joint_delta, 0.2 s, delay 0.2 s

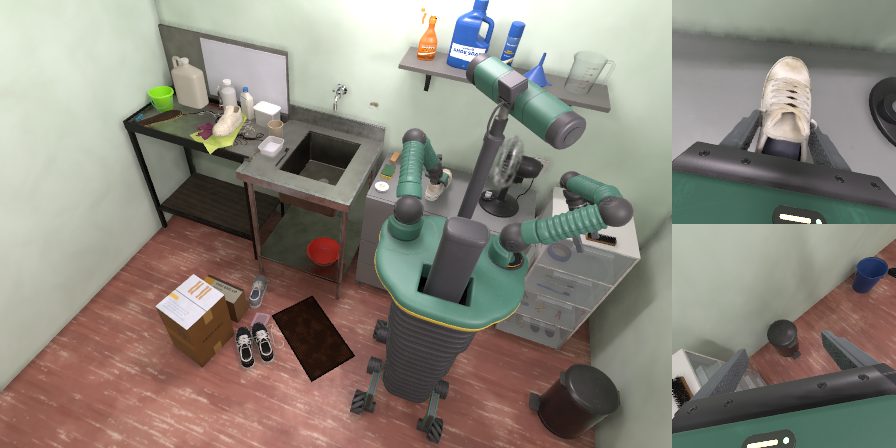R joints 103 45 92 130 -76 96 -36, 244 -499 1126, -34 -55 -77, -85 52 0, 110. L joints 14 61 27 94 37 -14 117, 684 105 904, 62 -17 -76, -26 -96 0, 68. Torso joints 721. Base. Camera -1110 138 2286, 67 19 -71, 32 -95 5

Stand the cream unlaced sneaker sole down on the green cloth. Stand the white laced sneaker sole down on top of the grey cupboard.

R501500501501500500500500 L504530508487487484500491 B500500500
